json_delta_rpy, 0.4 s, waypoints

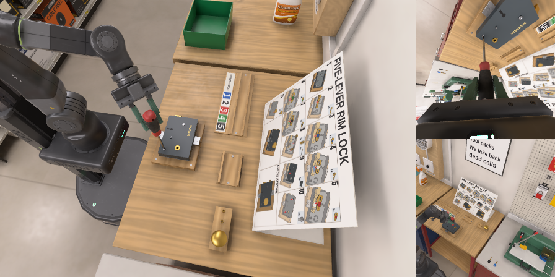R 443 -78 1099, 48 -52 -71, 73 69 -1, 32. Base. Camera 681 -397 1672, -12 46 -88, 98 18 -4

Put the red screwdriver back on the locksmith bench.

{"arm": {"position": {"x": 1.5, "y": 11.8, "z": 17.8}, "rotation": {"roll": -2.7, "pitch": 3.6, "yaw": 6.2}, "grip": 0.00}, "base": {"forward": 0.1, "left": 0.1, "turn_left": 0.0}}
